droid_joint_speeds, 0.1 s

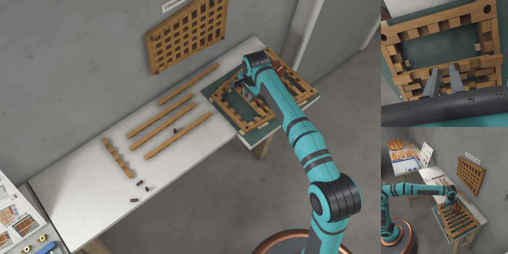R joints 26 12 89 1 77 71, 715 -319 60, 2 0 -100, 99 -13 2, 20. Camera 268 433 1419, 33 -32 -89, -70 -71 -1

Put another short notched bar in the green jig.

[0.00, -0.01, 0.10, 0.00, -0.12, -0.04, 1.00]
